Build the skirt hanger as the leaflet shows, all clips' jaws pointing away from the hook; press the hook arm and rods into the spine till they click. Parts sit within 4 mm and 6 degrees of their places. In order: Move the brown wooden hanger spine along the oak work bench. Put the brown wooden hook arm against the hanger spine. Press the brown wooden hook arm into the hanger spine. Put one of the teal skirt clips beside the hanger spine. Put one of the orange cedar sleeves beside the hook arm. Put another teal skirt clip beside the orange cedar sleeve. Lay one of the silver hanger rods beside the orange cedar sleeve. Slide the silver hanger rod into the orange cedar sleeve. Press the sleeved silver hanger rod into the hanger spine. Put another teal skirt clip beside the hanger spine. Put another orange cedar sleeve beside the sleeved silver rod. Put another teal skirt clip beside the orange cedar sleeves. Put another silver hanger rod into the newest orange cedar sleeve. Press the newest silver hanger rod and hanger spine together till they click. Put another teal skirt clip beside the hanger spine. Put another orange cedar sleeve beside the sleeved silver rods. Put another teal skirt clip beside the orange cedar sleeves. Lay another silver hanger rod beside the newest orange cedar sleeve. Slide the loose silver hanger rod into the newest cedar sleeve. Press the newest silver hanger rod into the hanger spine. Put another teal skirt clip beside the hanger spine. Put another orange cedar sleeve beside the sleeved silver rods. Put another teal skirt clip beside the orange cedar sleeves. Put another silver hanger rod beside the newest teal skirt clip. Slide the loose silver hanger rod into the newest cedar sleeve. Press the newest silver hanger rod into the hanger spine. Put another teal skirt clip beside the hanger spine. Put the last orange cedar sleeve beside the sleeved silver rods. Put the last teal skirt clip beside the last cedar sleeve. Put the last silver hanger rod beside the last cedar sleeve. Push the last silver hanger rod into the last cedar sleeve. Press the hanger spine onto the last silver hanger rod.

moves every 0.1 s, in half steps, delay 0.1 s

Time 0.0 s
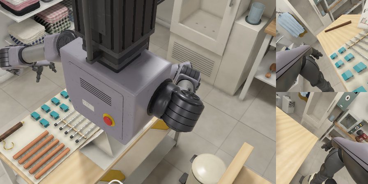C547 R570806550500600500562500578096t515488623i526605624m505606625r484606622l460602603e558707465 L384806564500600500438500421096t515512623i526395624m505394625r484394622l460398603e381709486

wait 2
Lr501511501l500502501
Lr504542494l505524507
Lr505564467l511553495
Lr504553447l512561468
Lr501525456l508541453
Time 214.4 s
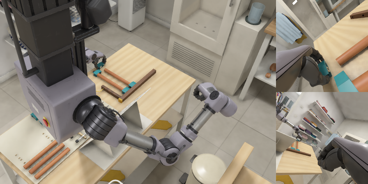C547 R586772505482586547468450580000t515541623i521551625m505549625r488541560l473539555e543773423 L452853644509599510436514424046t516483624i523422625m505422625r488458557l472461552e400789549

hold
hold
hold
L499504496
L498504494
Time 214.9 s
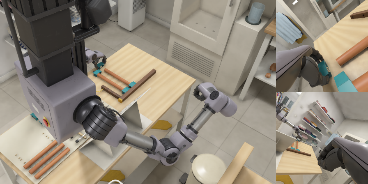C547 R586772505482586547468450580000t515541623i521551625m505549625r488541560l473539555e543774423 L452853644509599510436514424046t515483624i523422625m505422625r488458557l472461552e400789549

hold
L499506496
hold
hold
hold
Lt502494500m500505499
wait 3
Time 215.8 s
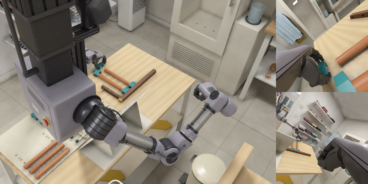C547 R586772505482586547468450580000t515541623i521551625m505549625r488541560l473539555e543773423 L452853643509599510436514424046t514482624i523422625m505422625r488458557l472461552e400790549

Lt501496500i500503500m500503499
Lt500499500i500501500m500501500
Lt500501500i500499500m500499500
hold
Lt500502500i500499500m500499500
Li500499500
Lt500505500i500497500m500497500
Lt500507501i500496500m500496500
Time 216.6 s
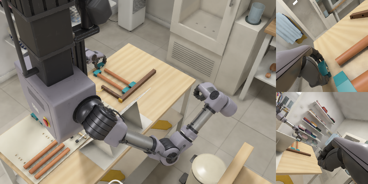C547 R586772505482586547468450580000t515541623i521551625m505549625r488541560l473539555e543773423 L452853643509599510436514424048t514482624i524420625m505419626r488458557l472461552e400790549

Lt501508501i500497500
Lt501509501i500499500m500499500
Lt501509500
hold
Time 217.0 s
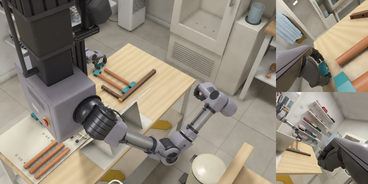C547 R586772505482586547468450580000t515541623i521551625m505549625r488541560l473539555e543773423 L453853643509599510436514424054t514485624i524416625m505416626r488458557l472461552e400790549

L497502495t500508500
L496480493t500507500
L493450490
L492430484498494501500t500499500r500501503l500501503
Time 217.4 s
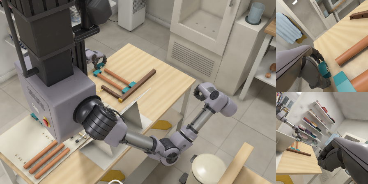C547 R586772504482586547468450580000t515541623i521551625m505549625r488541560l473539555e543774423 L452851643509599510436514424061t515492624i524416625m505416626r488458557l472461552e398790548

L488432472496486501500t500497500r500501505l500501504
L488456453494476499500t500496500r500501506l500501505
L483482439492470498500r500501505l500501504
L481498433490466499500r500501504l500501503
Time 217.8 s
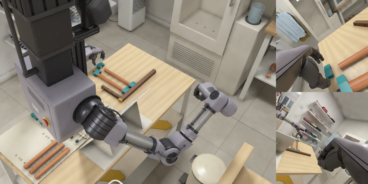C547 R586772505482586547468450580000t515541623i521551625m505549625r488541560l473539555e543773423 L450838636508599509445512418060t515491624i524416625m505416626r489459562l473462556e388791544

L483500435490466499500
L483502435490468499500l500500501
L481502436491468501500
L481502436489466502500
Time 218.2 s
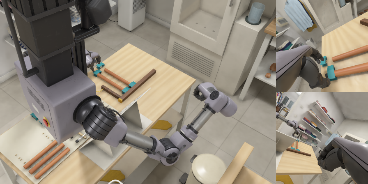C547 R586772505482586547468450580000t515541623i521551625m505549625r488541560l473539555e543773423 L446837621507600504467506406058t515490624i524416625m505416626r489460565l473463559e382796533

L483502435488466501500
L483502435490468499500
L483504439491470501500
L489502462494480502500
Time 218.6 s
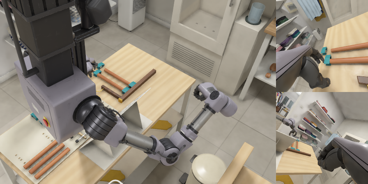C547 R586772505482586547468450580000t515541623i521551625m505549625r488541560l473539555e543773423 L442837607507600499492500400058t515490624i524416625m505416626r489460566l473462559e381799523

L497502488
hold
hold
L502500499 B500499501
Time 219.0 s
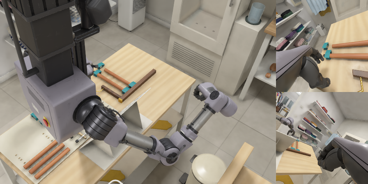C547 R586772505482586547468450580000t515541623i521551625m505549625r488541560l473539555e543773423 L440838602507600497501497400058t515490624i524416625m505416626r489460566l473462559e382800519

B499491505
B497478513
B495463523
B494452530
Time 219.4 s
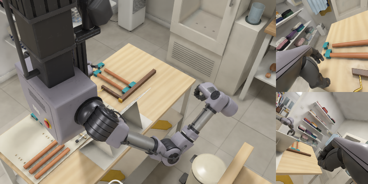C547 R587772505481586547467450580000t515541623i521551625m505549625r488541560l473539555e546773421 L440837599507600497503497400058t515490624i524416625m505416626r489460566l473462559e383800514

B493446533
B493443534
B494448532
B495457527
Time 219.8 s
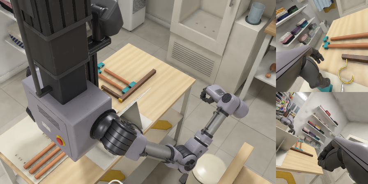C547 R596772499476587544458450576000t515541623i521551625m505549625r488541560l473539555e566773412 L439838577507600498514497401058t515490624i524416625m505416626r489460566l473462559e393800485

B496470519
B498485510
hold
hold
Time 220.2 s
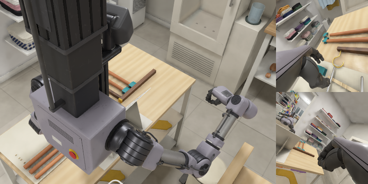C547 R600772498474587543454450573000t515541623i521551625m505549625r488541560l473539555e572773410 L440838567507600498519497402058t515490624i524416625m505416626r489460566l473462559e397800476

hold
hold
hold
hold
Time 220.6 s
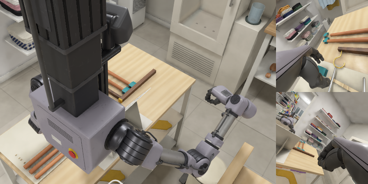C547 R599772498474586543454450573000t515541623i521551625m505549625r488541560l473539555e572773410 L439838568507600498519497402058t515490624i524416625m505416626r489460566l473462559e396800476

L498500496500498500500t500499501
L497500473497486499500t500495501i500504500m500504500
L496500447493474499500t500492500i499507500m500508500
L495502434490470498500t500490500i499510500m500510500
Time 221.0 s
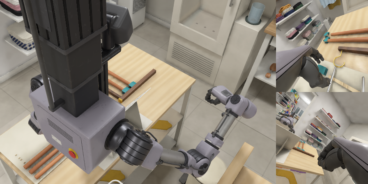C547 R599772498474586543454450573000t515541623i521551625m505549625r488541560l473539555e572773410 L439838564508600497526495404054t515487625i524418625m505418626r489460566l473462559e398802472

L493502435491470500500t500489500i499511500m500511500
L492500438491470500500t500490500i499511500m500511500
L496500436491468500500t500490500
L494502437491468500500t500496500i499505500m500506500
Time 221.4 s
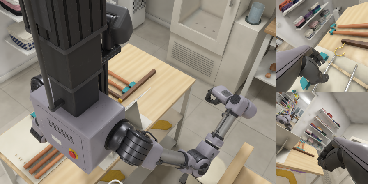C547 R600772498474586543454450573000t515541623i521551625m505549625r488541560l473539555e572773410 L438838551510599494545490411031t515476625i523430626m505430626r489460566l473462559e401803464

L493502435490468498500t500496500i500504500m500504500
L493500435490470498500t501497499i500503499m500503499
L494502437491470500500t500499500i500502500m500502500
L497510438491470500500t500499500
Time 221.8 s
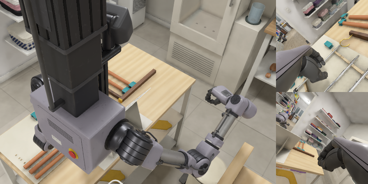C547 R599772498474586543454450573000t515541623i521551625m505549625r488541560l473539555e572773410 L437838537514599490564484425019t515470625i522436625m505436625r489460566l473462559e407804453

L497518444491474500500
L499514468494486501500
L500504489
hold
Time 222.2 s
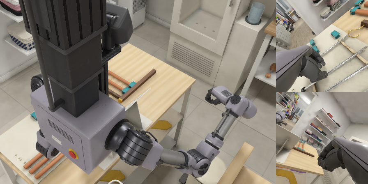C547 R600772498474586543454450573000t515541623i521551625m505549625r488541560l473539555e572773410 L436840526516598487577480439018t515470625i522437626m505437626r489460566l473462559e412803445

hold
hold
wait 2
L500500504
hold
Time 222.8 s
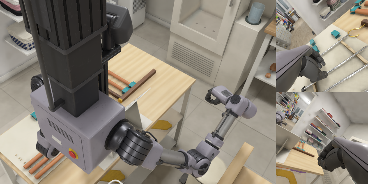C547 R600772498474586543454450573000t515541623i521551625m505549625r488541560l473539555e572773410 L436840526516598487576480439018t515469625i522437626m505437626r489460566l473462559e412803445

hold
hold
L503520497499498498500
L506540493501498497500
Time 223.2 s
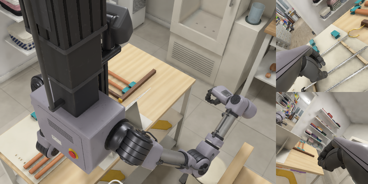C547 R600772498474586543454450573000t515541623i521551625m505549625r488541560l473539555e572773410 L437842526516598487577479439018t515469625i522437626m505437626r489460566l473462559e412803445

L507548490
L507544490
L505526496
hold
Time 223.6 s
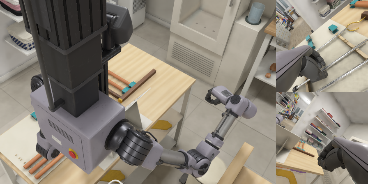C547 R600772498474586543454450573000t515541623i521551625m505549625r488541560l473539555e572773410 L438850525517598487577479440018t515469625i522437626m505437626r489460566l473462559e412803442

hold
hold
Lt500496500i500504500m500504500
Lt500495500i499506500m500506500
Lt500495500
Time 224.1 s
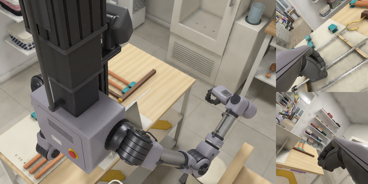C547 R600772498474586543454450573000t515541623i521551625m505549625r488541560l473539555e572773410 L438850525517598488577479439014t515468625i522438626m505439626r489460566l473462559e413803442

Lt500495500i499506500m500506500
Lt500495500i499506500m500506500
Lt500499500i499506500m500501500
Lt501494498i500503499m500503498
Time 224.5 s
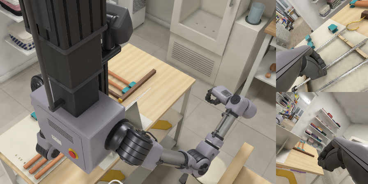C547 R600772498474586543454450573000t515541623i521551625m505549625r488541560l473539555e572773410 L438850525517598488577479439005t515464625i521444626m505444627r489460566l473462559e413803442

Lt501486495i500506497m500506496r500499498l500500498
Lt502479492i499509496m500510495r500500497
Lt502479492i499510496m500510495l500500497
L497482503t503479492i499511496m500511495r500500497
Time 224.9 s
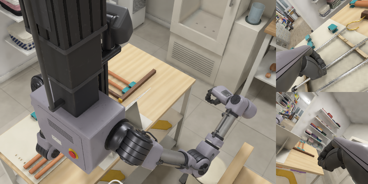C547 R600772498474586543454450573000t515541623i521551625m505549625r488541560l473539555e572773410 L438850525517598488577479439003t515463624i521445626m505445626r489460563l473462557e413803442

L492454506t503480492i499511495r500500497l500500498
L494440520500506500500l500500498
L501446541503518501500r500500497l500500498
L510464557504528500500
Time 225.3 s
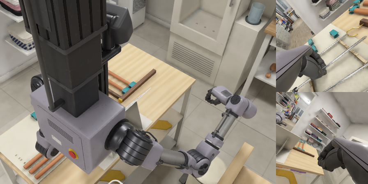C547 R600772498474586543454450573000t515541623i521551625m505549625r488541560l473539555e572773410 L437841528516598487574479436002t515462624i521445625m505445626r489460560l473462555e411803445

L516484561504532500500r500499497l500499498
L520496561504534500500
L521500563505536502500
L522498565507534501500r500499499l500499498
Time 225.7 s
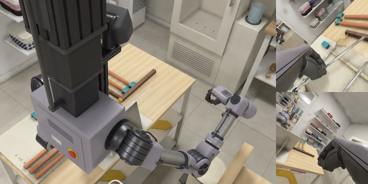C547 R600772498474586543454450573000t515541623i521551625m505549625r488541560l473539555e572773410 L441838541513598487556482419002t515462624i521445625m505445626r488459557l473462553e409804457

L521498563506534499500
L518500562504534500500
L518500560504534500500r500499499l500499499
L520498561506534499500
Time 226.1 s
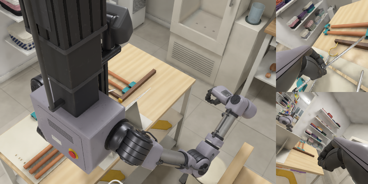C547 R600772498474586543454450573000t515541623i521551625m505549625r488541560l473539555e572773410 L445838556508599488533485407002t515462624i521445625m505445626r488458556l472461551e407804468

L520498561506534499500
L515500548506526499500
L508500523
hold
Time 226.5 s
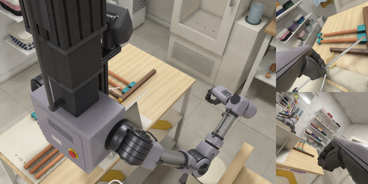C547 R600772499474586543454450573000t515541623i521551625m505549625r488541560l473539555e572773410 L448838567506599490512489401002t515462624i521445625m505445626r488457556l472460550e406802478

L501500497500500500500
L499500498
hold
hold
